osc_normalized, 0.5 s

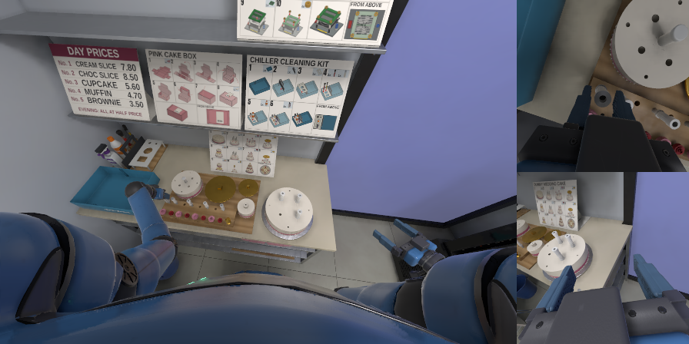R 332 -464 291, 81 42 -41, 46 -89 0, 94. L 494 545 103, 34 5 -94, 14 -99 0, 36. Base. Camera 102 5 940, 58 4 -82, 7 -100 0

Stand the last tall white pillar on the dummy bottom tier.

[0.000, 0.000, 0.000, 0.000, 0.000, 0.000, -1.00, -0.001, 0.000, 0.001, 0.000, 0.000, 0.009, 0.99, 0.000, 0.000, 0.000]
